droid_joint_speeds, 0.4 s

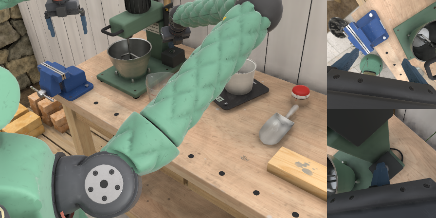R joints -50 133 32 91 111 -30 14, 948 -429 118, 54 18 -82, 27 -96 -3, 0. L joints 106 18 -91 81 -76 97 -117, 844 -49 267, 0 0 -100, 0 -100 0, 110. Torso joints 597. Camera -456 -378 873, 79 0 -61, -5 -100 -7

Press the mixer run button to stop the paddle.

[-0.02, 0.00, -0.01, 0.00, -0.01, 0.02, 0.00, 1.00, 0.00, 0.00, 0.00, 0.00, 0.00, 0.00, 0.00, 0.00, 0.000]
